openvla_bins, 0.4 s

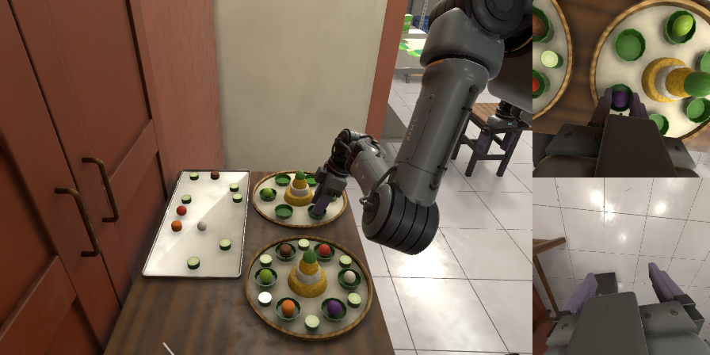R 817 -105 1264, 0 83 55, 97 -13 20, 94. L 146 79 996, -35 78 52, 1 -55 83, 34. Base. Camera 1462, 0 -83 -55

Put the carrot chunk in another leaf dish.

128 128 128 128 128 128 255 124 119 120 128 128 128 119 128 128 128
